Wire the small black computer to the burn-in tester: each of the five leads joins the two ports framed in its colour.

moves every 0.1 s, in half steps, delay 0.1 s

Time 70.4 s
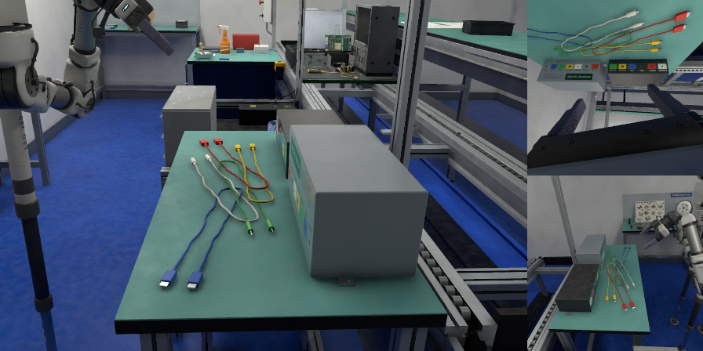C522 R445535531573568491489524597110e371573569

hold
B499499505
B495497518
B490495536
B485492551
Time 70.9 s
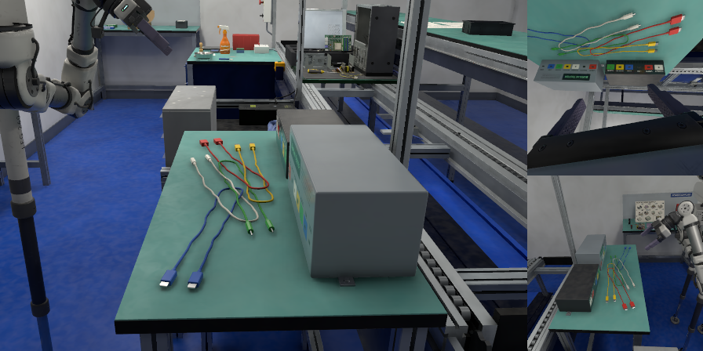C522 R443535535573568494486524596110e369573570

B482490560
B482489564
B483490561
B486492552
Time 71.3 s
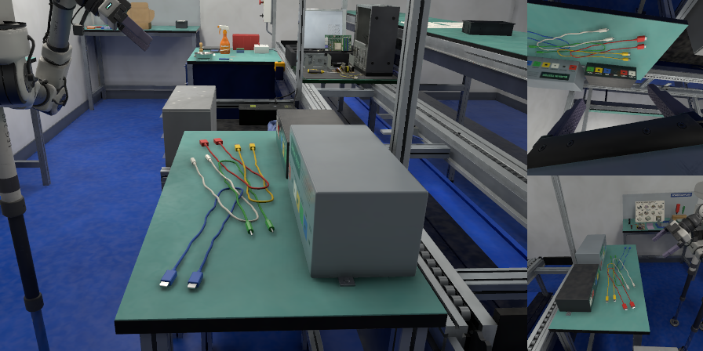C522 R426535554573568507469524592110e349573576

B489494538
B494497520
hold
hold
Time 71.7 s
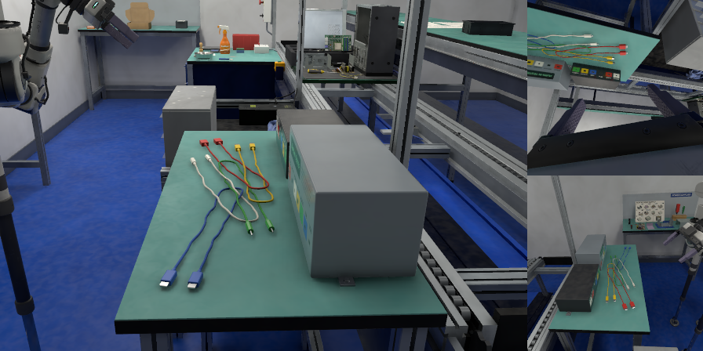C522 R415535563572568514461524589110e334573578

hold
hold
R500500500500498500460
R504504499499490503460e481480501
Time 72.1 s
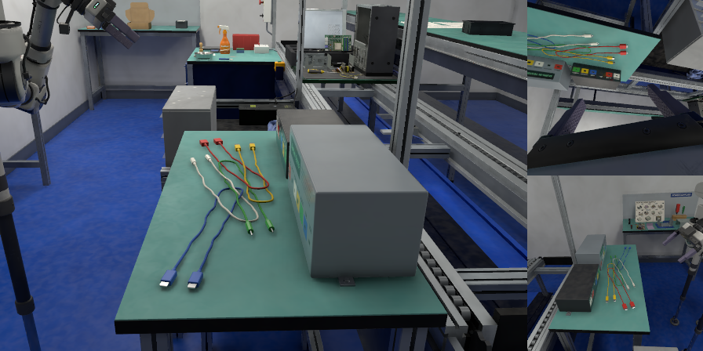C522 R416535563572568513461524589110e334573578

R508508499498482507460e462454501
R510510498497472510500e447426500
R510514498497466510460e445410496
R512516498495464510460e456404497
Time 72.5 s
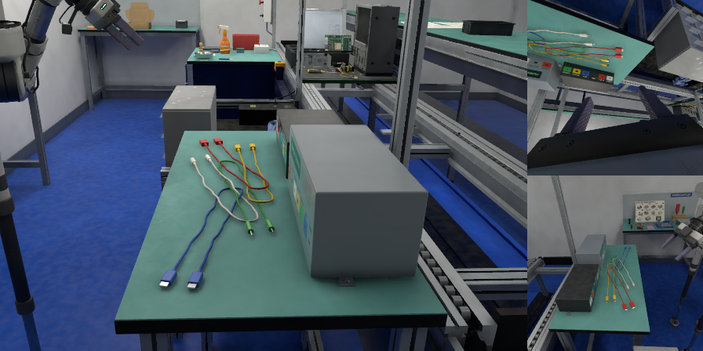C522 R418537563565572523446523581073e328564578

R511514496493464511500e482410502
R511514496493464511500e501408502
R511514496493464509500e503406497
R511514496493462509500e502400493
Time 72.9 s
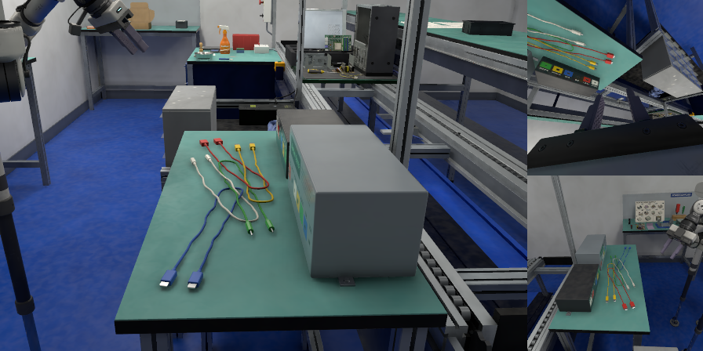C522 R420540562551578536425520563040e323544578

R511512494490462508500e505392485
R511514494490464508500e517408488
R511514494489464506500e533428492
R512514493489464506500
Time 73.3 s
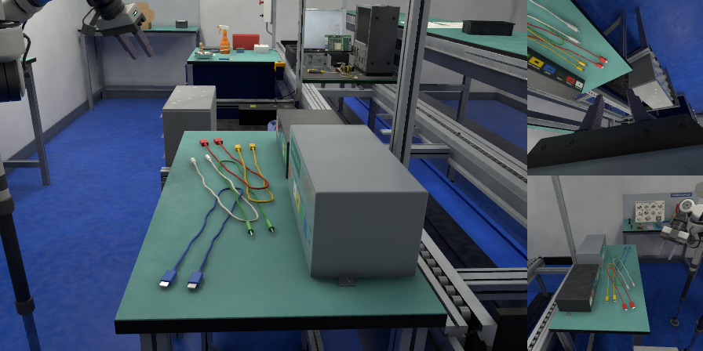C522 R423543561536583542410519539040e324523576

R512512493489464506500
R512512491489462504500
R512512491489462504500
R512512491488464502500
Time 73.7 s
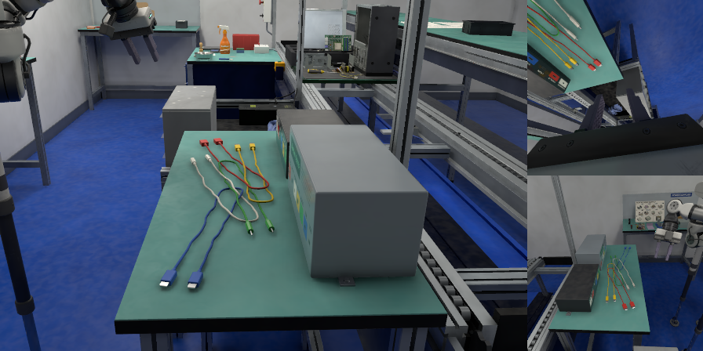C522 R425546559521588543402517511040e334512576

R512512491488464502500e547488506
R514514491487464500500e551502511
R514514491487462500500e546500509
R514512491487462500500
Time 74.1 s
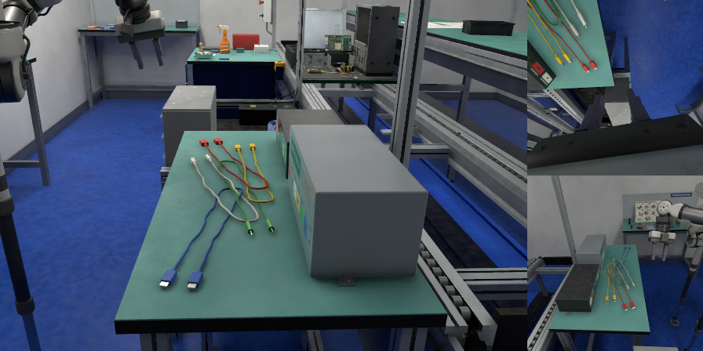C522 R428549558509592538403516484040e344509577

R513512489487464498500e536502506
R515512488489464498500e532504507
R516514490488464496500
R516512490488464496500
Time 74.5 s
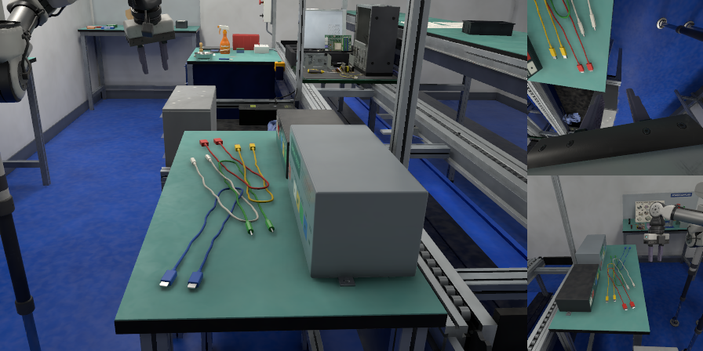C522 R431551555500595531411514457040e351509578

R515512488488464496500
R515512488490462495500
R517512489489462493500
R516512490488464491500e508496497
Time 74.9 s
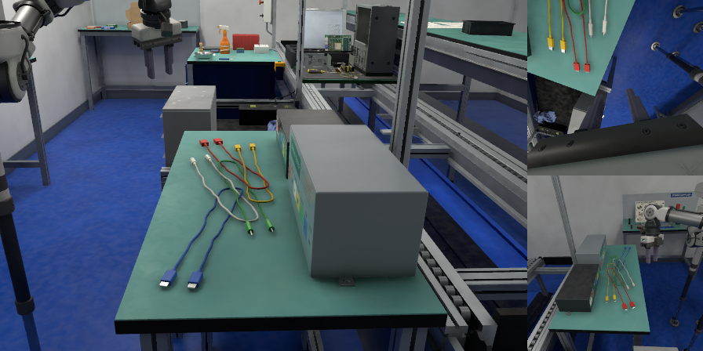C522 R434554553496597522427512433040e356509578

R516512490490464491500
R516512490491464493500
R519512489490464491500
R520512491492462490500
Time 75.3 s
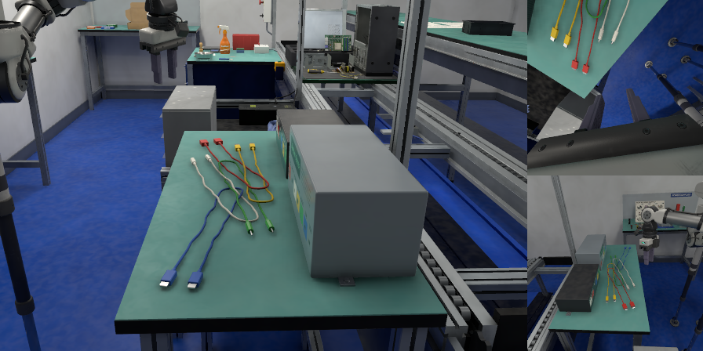C522 R438556551496599514448510415040e358508578

R518512491494462489500
R518512491494464489500e508522510
R517512489493464488500e509530512
R518512491493464488500
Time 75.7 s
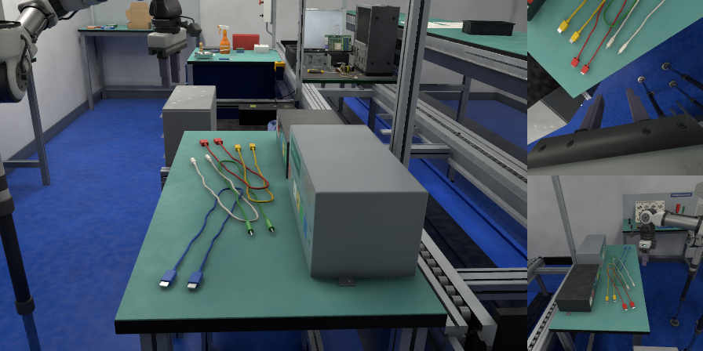C522 R442559549501600508473508404040e359510579

R518510491496464489500
R521510492498464488500
R521510492497464486500
R519512493497462486500e505518507
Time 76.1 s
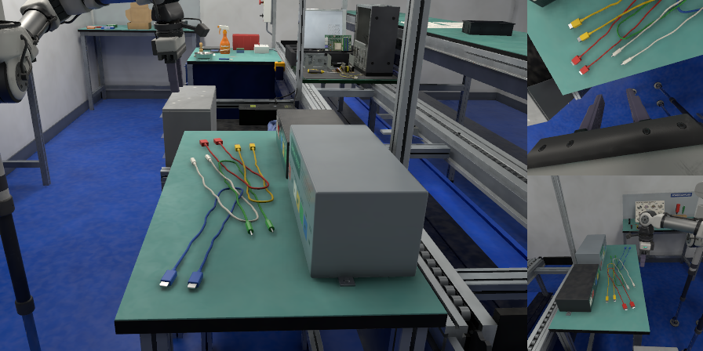C522 R446561547508599507500507400040e360513580

R519512493498462488500e510526511
R519512493500464487500
R519510493502464487500
R518510496502464487500
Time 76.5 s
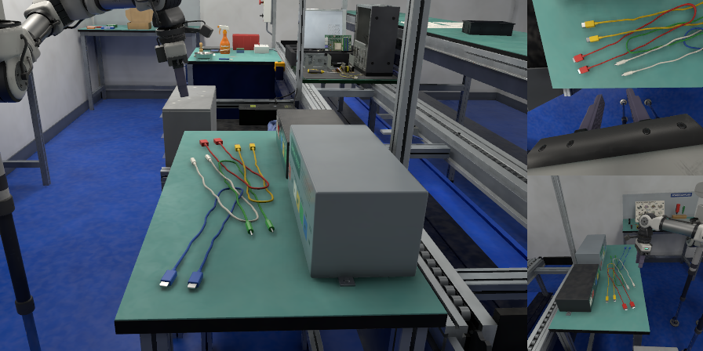C522 R450564546515599509528505404040e361516581

R518510496502464489500
R519510495502462489500e520512503
R519510495504462488500e525520506
R518510496504464488500e523504500
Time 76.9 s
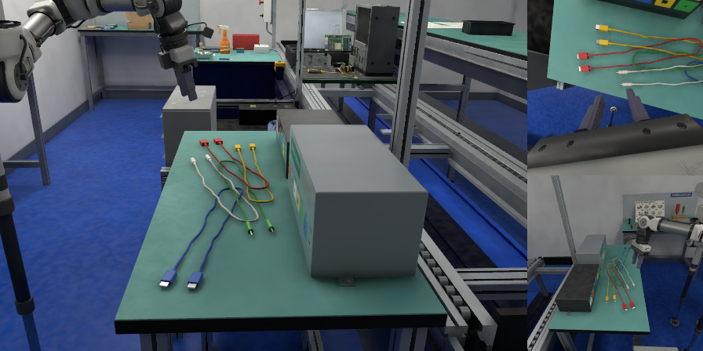C522 R454566545520597515553503415040e364515581

R518510496506464487500e521484492
R516510496507464489500e524482491
R516508496507464489500e532496495
R512506498505470492500e529502498
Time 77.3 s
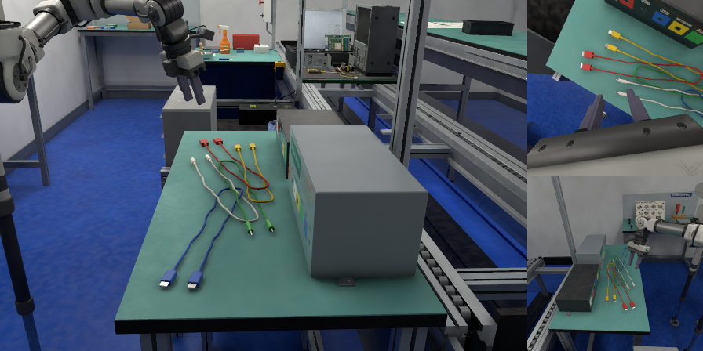C522 R458568544522594525574501432040e369514580

R509506497504480494500e522498496
R504504499503490497500
R502500499
hold
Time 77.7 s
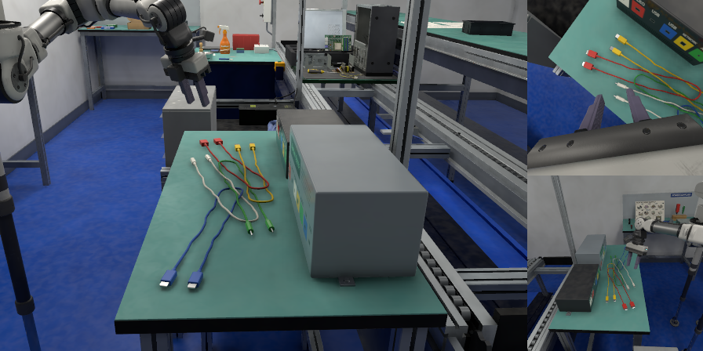C522 R459569544522593531582500443040e374514579

hold
R500510511500490500492
R500520523500480500500
R500528534500472500500
R500532540500468500500
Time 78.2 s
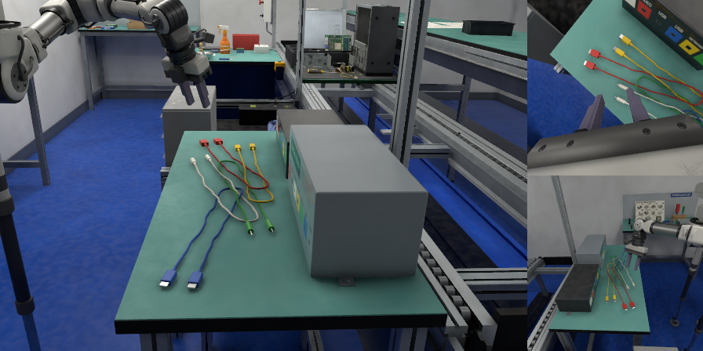C522 R459571546520593532586500448040e374514580

R499536543500464500500e507508502
R499536543502464499500e509506501
R499536543502464499500e509508501
R500536542502464499500e511512502
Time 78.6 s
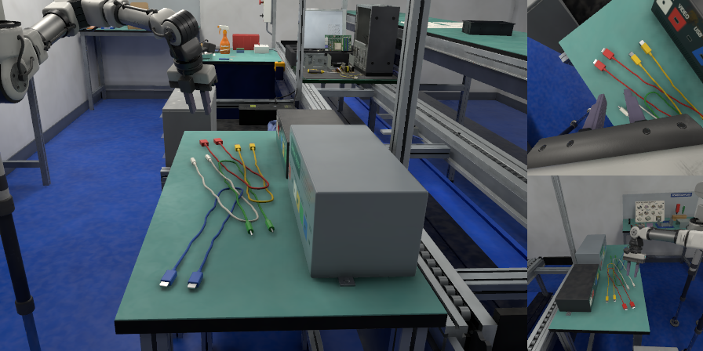C522 R459577554512593536595500468032e376516580

R500538542500464500500e511514502
R500538540500464500500
R499536543502464499500
R499534543502464499500
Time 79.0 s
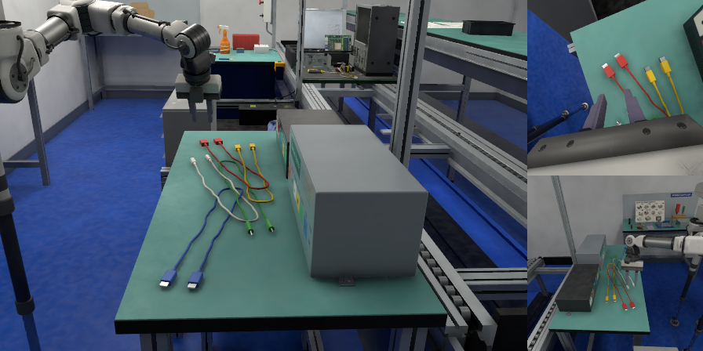C522 R459586564501592538600500497032e378519580

R498534541502464499500
R498534537500466500500
R500528530500474500500
R499520522502480499500
